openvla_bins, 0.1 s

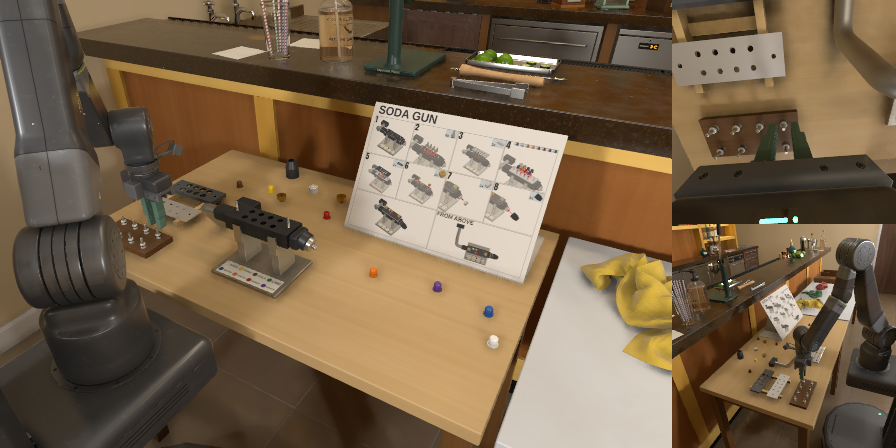R -407 -8 1105, 2 84 54, 85 27 -45, 19. Base. Camera 1416, -2 -84 -54

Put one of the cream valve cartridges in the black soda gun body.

128 131 129 128 128 128 45 128 128 128
